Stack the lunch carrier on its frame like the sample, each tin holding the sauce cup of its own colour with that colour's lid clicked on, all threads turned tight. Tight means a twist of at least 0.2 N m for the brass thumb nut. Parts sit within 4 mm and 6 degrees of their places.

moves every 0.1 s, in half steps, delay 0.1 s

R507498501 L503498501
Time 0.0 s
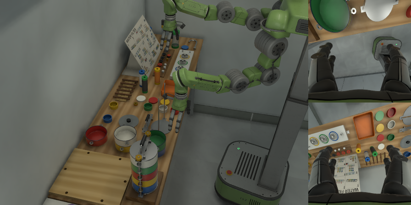C540 R519727658500600500454500411126t518426647i518574647m482574647r482426647e595680658 L526766531500600500545500589126t518574647i518426647m482426647r482574647e596725556

R507494501 L503492501
R504482500e498482501 L503480501e497484499
R504466500e498466501 L503466501e497468499
R506450500e498454501 L504452500e497456499
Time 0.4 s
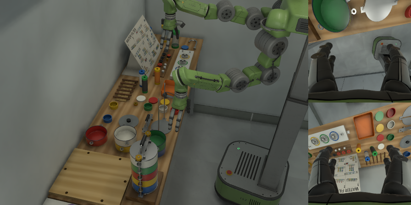C540 R519723658500600500454500411126t518426647i518574647m482574647r482426647e595676658 L526762531500600500545500589126t518574647i518426647m482426647r482574647e596721556

R507446501e498450501 L505446502e497452499
R507450501e498452501 L504450500e496454500
R507456501e498456501 L503456501e496458500
R504460500e498458501 L503458501e496460500
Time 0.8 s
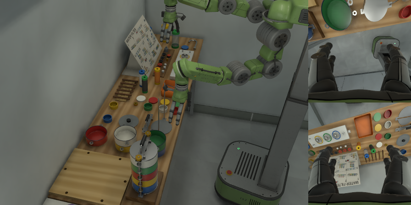C540 R519713658500600500454500411126t518426647i518574647m482574647r482426647e595666658 L526751531500600500545500589126t518574647i518426647m482426647r482574647e596711556

R504458500e498456501 L503456501e497458499
R507458501e500458500 L503458501e497458499
R507466501e500466500 L504466500e500464500
R507482501e497480499 L504482500e500480500
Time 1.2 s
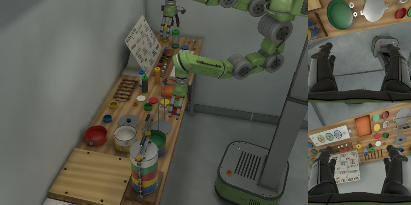C540 R519704658500600500454500411126t518426647i518574647m482574647r482426647e595657658 L526743531500600500545500589126t518574647i518426647m482426647r482574647e596702556

Le498494501
hold
hold
L503496501
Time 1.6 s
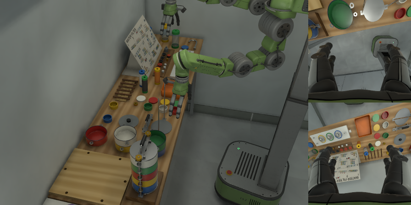C540 R519704658500600500454500411126t518426647i518574647m482574647r482426647e595657658 L526743531500600500545500589126t518574647i518426647m482426647r482574647e596702556

hold
L495502498500510500500
L478512494500524500500
L456524488500542500500
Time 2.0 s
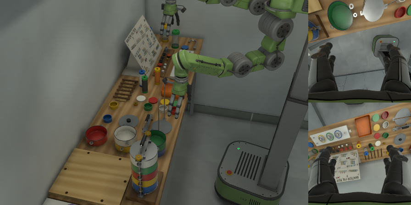C540 R519704658500600500454500411126t518426647i518574647m482574647r482426647e595657658 L524744531501600500553499585126t518574647i518426647m482426647r482574647e594702556

L439536482501558502500
L428542478499566503500
L427542476499570503500
L433544478499572503500
